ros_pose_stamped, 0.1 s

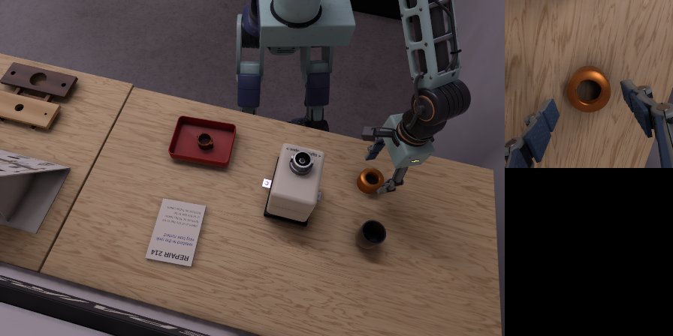R 528 161 77, 1 -1 -100, -99 -15 -1, 80. Base. Camera 854 -179 820, -42 4 -91, 4 100 3
pose: {position: {x: 0.5285, y: 0.1607, z: 0.0774}, orientation: {x: -0.757, y: 0.654, z: -0.004, w: 0.000}}
gripper: {position: 0.0799}
base: {forward: 0.0000, left: 0.0000, turn_left: 0.000}

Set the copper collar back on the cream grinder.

pose: {position: {x: 0.5285, y: 0.1607, z: 0.0674}, orientation: {x: -0.756, y: 0.654, z: -0.004, w: 0.001}}
gripper: {position: 0.0719}
base: {forward: 0.0002, left: 0.0002, turn_left: 0.000}
